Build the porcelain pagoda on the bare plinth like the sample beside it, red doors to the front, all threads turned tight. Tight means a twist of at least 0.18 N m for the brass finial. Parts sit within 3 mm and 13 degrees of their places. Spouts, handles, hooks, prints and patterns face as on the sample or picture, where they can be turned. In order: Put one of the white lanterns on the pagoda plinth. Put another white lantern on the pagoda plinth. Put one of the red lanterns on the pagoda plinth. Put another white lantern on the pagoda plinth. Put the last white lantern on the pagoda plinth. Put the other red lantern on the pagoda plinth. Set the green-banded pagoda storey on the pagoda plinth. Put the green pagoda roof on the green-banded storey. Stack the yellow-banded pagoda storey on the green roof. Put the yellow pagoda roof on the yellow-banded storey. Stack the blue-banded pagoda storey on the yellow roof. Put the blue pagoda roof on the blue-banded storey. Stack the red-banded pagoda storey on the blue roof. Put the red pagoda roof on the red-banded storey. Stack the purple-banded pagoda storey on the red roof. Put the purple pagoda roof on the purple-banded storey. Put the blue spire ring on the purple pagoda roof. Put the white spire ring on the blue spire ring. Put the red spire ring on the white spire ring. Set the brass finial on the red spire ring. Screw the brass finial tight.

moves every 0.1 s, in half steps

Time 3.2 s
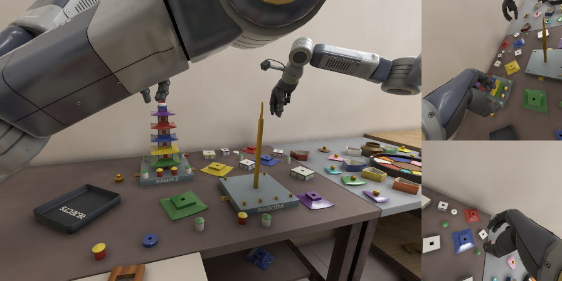C517 R565530449500600500496500600033t515522624i524570625m506570625r490540566l479539560e642496405 L466509378500600500463500407033t515478624i524430625m506429625r490460566l478461559e446509298

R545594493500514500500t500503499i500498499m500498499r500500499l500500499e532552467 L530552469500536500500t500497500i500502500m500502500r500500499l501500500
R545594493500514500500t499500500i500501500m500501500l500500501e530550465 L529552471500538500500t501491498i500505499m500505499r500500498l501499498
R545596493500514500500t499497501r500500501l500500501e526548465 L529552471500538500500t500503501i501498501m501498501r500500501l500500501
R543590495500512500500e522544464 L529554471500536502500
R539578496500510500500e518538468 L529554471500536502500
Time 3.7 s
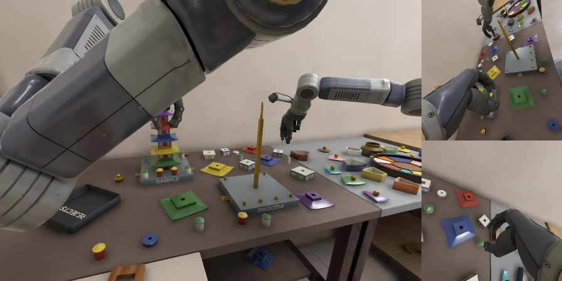C517 R578558448500600500510500599030t515524624i524570625m506570625r490540566l478539560e650510395 L474526369500600500431500428029t515475624i524431626m507431625r490460566l479461560e453520293

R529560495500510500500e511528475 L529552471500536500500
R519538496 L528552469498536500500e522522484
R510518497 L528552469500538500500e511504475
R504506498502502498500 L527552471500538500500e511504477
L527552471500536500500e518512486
